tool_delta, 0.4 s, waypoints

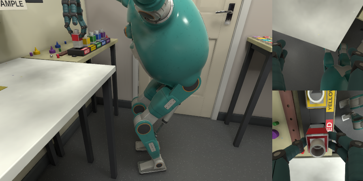R -333 146 959, -1 100 1, 98 1 -21, 37, tips 0 -28 145, 12 27 146, -12 27 147. L -210 41 622, 0 100 0, -10 0 100, 126, tips 0 75 145, 12 -74 147, -12 -74 147. Base. Camera 1056, 0 46 89, 100 -1 0

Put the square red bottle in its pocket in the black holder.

R500501518499500500485t500512497i500492498m500491498 B500500500
